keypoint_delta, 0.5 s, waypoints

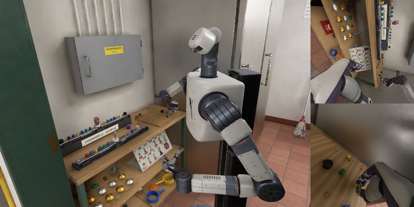R 118 618 1475, 7 99 10, 62 -12 77, 8, tips 15 32 124, 24 54 126, 6 56 125, -10 40 59, -21 40 53. L 63 609 859, 23 -26 94, 66 -66 -34, 96, tips 15 12 123, 21 -106 124, 4 -106 125, -13 -107 122, -28 -104 102. Base. Camera 662, -2 34 94, 100 4 0

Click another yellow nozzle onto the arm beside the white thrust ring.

R441471435505500507488502500t501512497i498493498m500495498r499501498l500501499 L500500500 B500500500
